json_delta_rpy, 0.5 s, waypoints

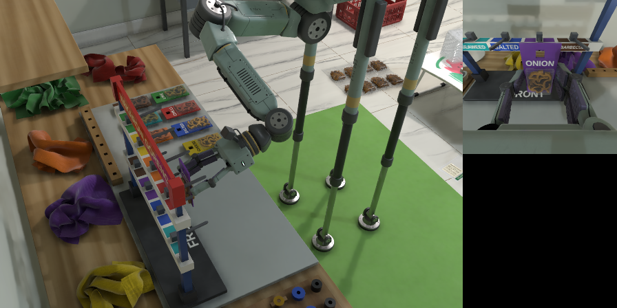R 765 391 911, 94 3 -33, 3 -100 0, 57. Base. Camera 1017 1165 1742, -31 -67 -68, -91 41 0

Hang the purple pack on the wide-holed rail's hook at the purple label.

{"arm": {"position": {"x": 35.7, "y": 3.0, "z": -6.5}, "rotation": {"roll": -0.2, "pitch": -0.5, "yaw": 0.4}, "grip": 0.47}}
